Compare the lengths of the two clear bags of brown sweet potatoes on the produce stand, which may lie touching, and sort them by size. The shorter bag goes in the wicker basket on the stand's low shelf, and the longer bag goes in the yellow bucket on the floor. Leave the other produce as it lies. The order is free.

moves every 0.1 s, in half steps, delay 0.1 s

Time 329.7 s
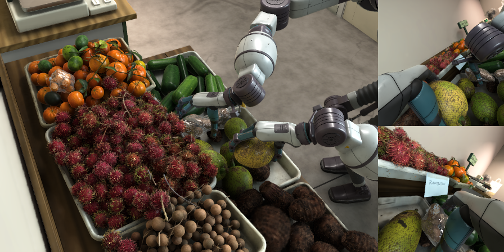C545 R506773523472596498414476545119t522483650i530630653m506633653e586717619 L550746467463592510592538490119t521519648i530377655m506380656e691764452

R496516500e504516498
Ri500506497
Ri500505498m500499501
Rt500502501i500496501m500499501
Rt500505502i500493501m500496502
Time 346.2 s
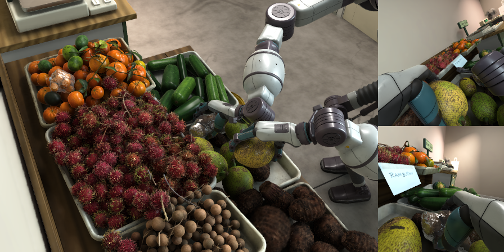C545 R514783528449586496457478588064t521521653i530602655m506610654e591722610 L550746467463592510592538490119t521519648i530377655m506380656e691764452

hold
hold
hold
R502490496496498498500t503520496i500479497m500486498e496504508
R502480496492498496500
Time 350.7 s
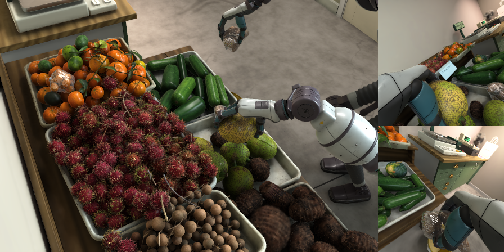C545 R551764648502598479419514557057t522523653i530598654m506603654e616700749 L540749496462592511592539490119t521519648i530377655m506380656e679765454

R507552596500496494500e574522561
R507556592500496494500e572522555
R505560588500496494500e568520549
R503570584500496494500e560522538
R501574580500496494500e552522530
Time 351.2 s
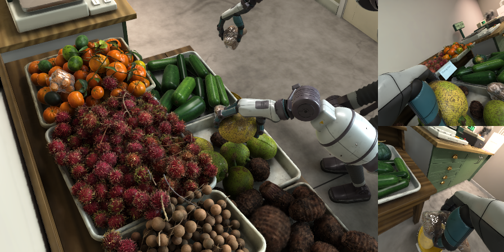C545 R553781672509597479418519554057t522523653i530598654m506603654e635706763 L540749496462592511592539490119t521519648i530378655m506380656e679765454

R499580574500496494500e542518524
R499586566498496494500
R496586554498498494500
R498584544500498496500
R498574532500498498500
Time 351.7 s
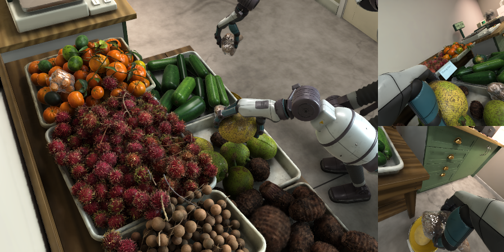C545 R552804688515596478418525551057t522523653i530598654m506603654e642712767 L540749496462592511592539490119t521519648i530377655m506380656e679765454

R498560522500500498500
R500534510e494504496
R500510504500500500500
hold
hold
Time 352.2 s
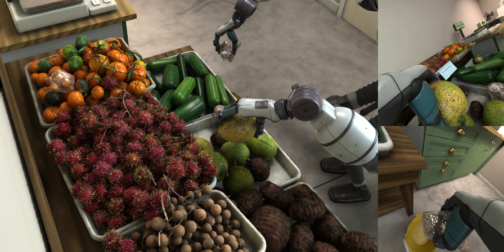C545 R552812691517596478418526550057t522523653i530598654m506603654e642714767 L540749496462592511592539490119t521519648i530377655m506380656e679765454

Rt501520496m500494498
hold
L492498510500498500500
L476504528500494500500
L460512544500490500500
L452516552500488500500
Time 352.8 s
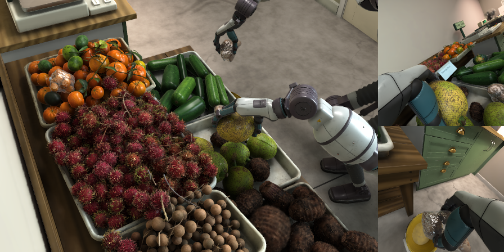C545 R552812691517596478418526551056t521524653i530598654m506603654e642714767 L537750499462592510592539493119t521519648i530378655m506380656e673767457

L456518550500488500500
L464522544500490500500
L476528532500492502500
L488538520
L496538510500498500500
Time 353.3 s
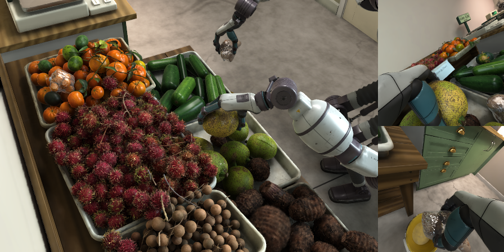C545 R552812691517596478418526551056t521524653i530598654m506603654e642714767 L526758510461592506592539502119t521519648i530377655m506380656e664774465

L500532504
L502522502
L504514500
L502508498
L502508496
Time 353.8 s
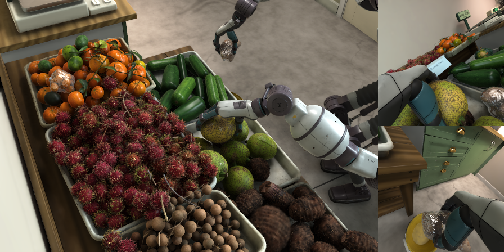C545 R552812691517596478418526551056t521524653i530598654m506603654e642714767 L526767511461592506592539502119t521519648i530378655m506380656e666777467

L502508496
L502506494
L502508494
L500510492
L500512492
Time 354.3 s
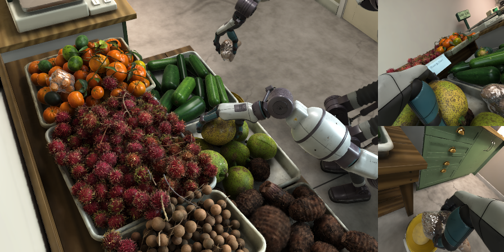C545 R552812691517596478418526550056t521524653i530598654m506603654e642714767 L526768510460592506592540502119t521519648i530377655m506380656e667778466

hold
hold
hold
hold
hold
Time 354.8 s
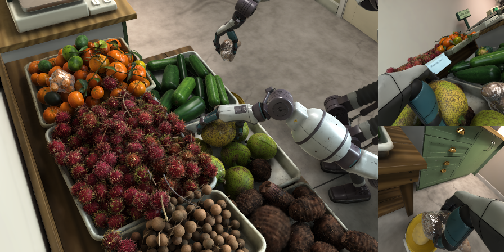C545 R552812691517596478418526551056t521524653i530598654m506603654e642714767 L526769509461592506592539502119t521518648i530377655m506379656e668778466

hold
L500504500
hold
hold
hold
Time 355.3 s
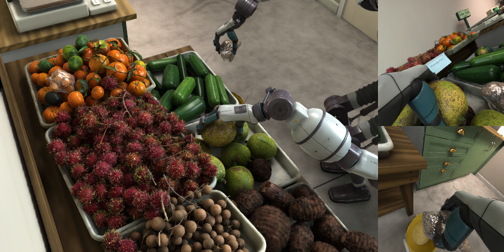C545 R552812691517596478418526551056t521524653i530598654m506603654e642714767 L527769509461592506592539502119t521518648i530377655m506379656e668778466

hold
hold
hold
hold
hold
